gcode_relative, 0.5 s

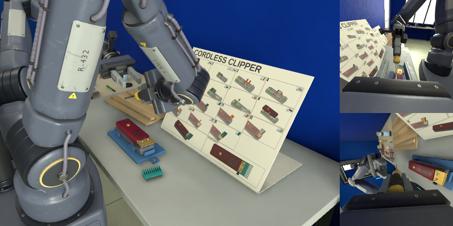R 355 -37 183, -1 92 -39, 3 -39 -92, 29. L 356 45 200, 0 -97 -26, -100 0 0, 42. Base. Camera 17 -665 469, 50 74 -44, 82 -57 -3

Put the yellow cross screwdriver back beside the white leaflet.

T1 G91 G1 X1.4 Y0.5 Z-0.1 A3.8 B0.8 C-1.2 S11.8
T2 G91 G1 X0.2 Y-8.4 Z-2.1
